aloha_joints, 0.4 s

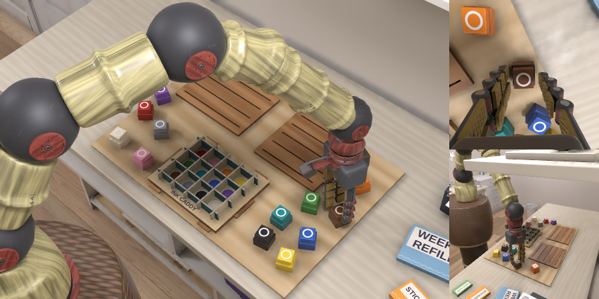R joints 54 34 35 74 0 37 3, 406 -514 883, 0 0 -100, -83 -55 0, 42. Torso joints 309. Base. Camera -449 -526 2109, 61 18 -77, 20 -98 -7
[0.941, 0.587, 0.617, 1.287, 0.000, 0.642, 0.046, 0.32, 0.309, 0.000, 0.000, 0.000]

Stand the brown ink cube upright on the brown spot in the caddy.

[0.940, 0.593, 0.617, 1.284, -0.001, 0.638, 0.048, 0.18, 0.309, 0.000, 0.000, 0.000]
